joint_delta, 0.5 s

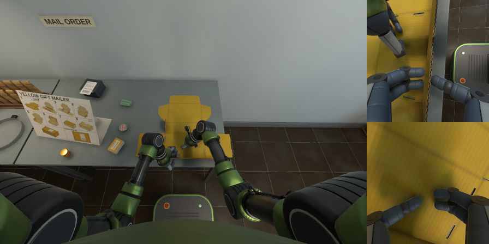R joints -16 3 80 36 -85 69, 471 -49 6, 20 1 -98, 49 -87 9, 20, tips 0 -19 129, 12 18 131, -12 18 131. L joints -16 -10 100 26 -110 8, 366 44 50, 24 -41 -88, -96 0 -27, 9, tips 0 13 126, 12 -14 128, -12 -14 128. Torso joints 716. Base. Head 0 60. Camera 96 -1 925, 50 0 -87, 0 -100 0

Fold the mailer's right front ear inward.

R495501484494516495514t500485507i500500500m500500500 L501501496499500498492t500498503i500502502m500502502 T499
